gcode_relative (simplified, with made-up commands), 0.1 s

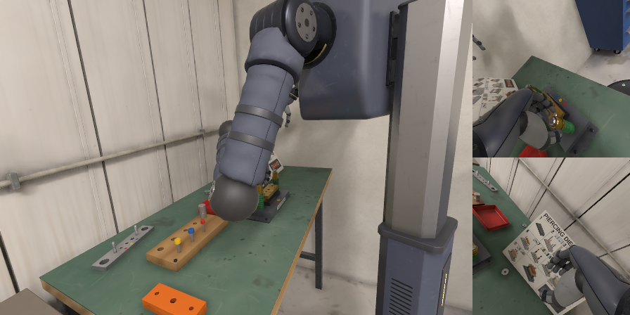R 500 -251 1113, 0 -1 -100, 77 64 0, 39, tips 15 20 124, 21 74 125, 4 74 126, -12 75 122, -28 76 109. L 317 81 943, 0 0 -100, -8 100 0, 34, tips 15 -22 124, 21 -71 125, 4 -71 125, -13 -72 121, -27 -73 110. Base. Camera -240 598 1206, 78 -59 -21, -62 -78 -8

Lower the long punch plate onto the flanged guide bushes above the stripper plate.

T2 G91 G1 X0.0 Y-0.2 Z13.7 A-0.1 B-0.2 C0.0 S34.1
